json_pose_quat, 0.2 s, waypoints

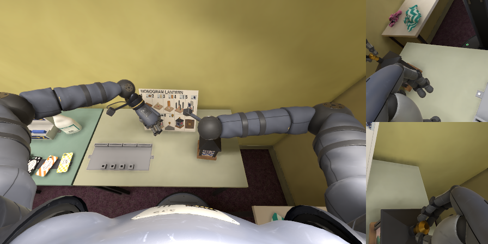R 428 -122 204, 0 0 -100, 78 -62 0, 14, tips 14 29 124, 24 58 125, 7 59 125, -10 42 56, -22 42 51. L 451 165 177, 1 0 -100, 56 83 0, 39, tips 15 -20 124, 24 -74 126, 6 -74 125, -10 -40 66, -21 -39 59. Base. Camera 119 3 757, 55 2 -83, 4 -100 0
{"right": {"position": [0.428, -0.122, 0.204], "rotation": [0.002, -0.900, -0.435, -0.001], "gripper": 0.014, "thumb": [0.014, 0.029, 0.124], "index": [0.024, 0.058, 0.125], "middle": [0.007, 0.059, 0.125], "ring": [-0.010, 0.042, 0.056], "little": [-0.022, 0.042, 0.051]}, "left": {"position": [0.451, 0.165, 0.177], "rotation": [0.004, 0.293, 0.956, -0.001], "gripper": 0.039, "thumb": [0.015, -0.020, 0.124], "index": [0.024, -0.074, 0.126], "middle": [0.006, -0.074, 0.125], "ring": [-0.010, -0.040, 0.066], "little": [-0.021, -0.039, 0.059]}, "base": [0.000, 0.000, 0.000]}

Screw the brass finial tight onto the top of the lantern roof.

{"right": {"position": [0.428, -0.122, 0.201], "rotation": [0.002, -0.940, -0.342, 0.001], "gripper": 0.001, "thumb": [0.017, 0.050, 0.118], "index": [0.022, 0.049, 0.122], "middle": [0.006, 0.050, 0.121], "ring": [-0.010, 0.042, 0.057], "little": [-0.021, 0.041, 0.051]}, "left": {"position": [0.452, 0.165, 0.176], "rotation": [0.003, 0.293, 0.956, -0.002]}}
